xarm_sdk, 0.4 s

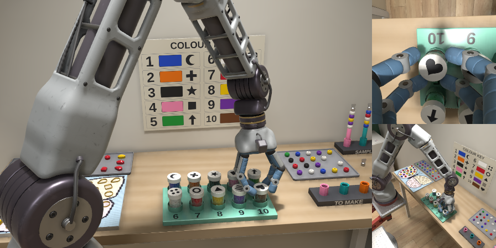R 544 -408 63, -20 -10 -97, 3 99 -11, 27, tips 19 -23 146, 18 21 146, -18 15 144, -18 -16 145. Camera -155 -170 537, 92 -8 -39, -10 -99 -3
arm.set_servo_cartesian([544.4, -407.8, 62.9, -173.6, -11.1, 177.2])
arm.set_gripper_position(184)
arm.move_thumb(19.3, -22.7, 146.4)
arm.move_index(18.4, 20.7, 145.6)
arm.move_middle(-18.4, 15.0, 144.1)
arm.move_ring(-18.4, -16.4, 144.8)

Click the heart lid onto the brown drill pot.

arm.set_servo_cartesian([548.7, -407.6, 75.1, -173.5, -11.2, 177.2])
arm.set_gripper_position(255)
arm.move_thumb(18.9, -26.0, 147.1)
arm.move_index(18.4, 28.1, 146.2)
arm.move_middle(-18.4, 26.5, 146.3)
arm.move_ring(-18.4, -25.8, 146.5)
